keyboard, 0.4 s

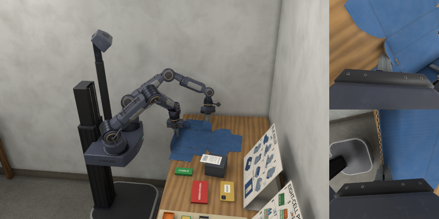R 23 1098 1759, 6 100 -1, 96 -6 -27, 3. L 251 1076 1876, -7 95 -29, -75 -25 -62, 0. Base. Camera 1127, -3 45 89, 100 6 0

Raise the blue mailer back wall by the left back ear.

R> s1 x3 L> a13 f12 s50 i8 e39 l10
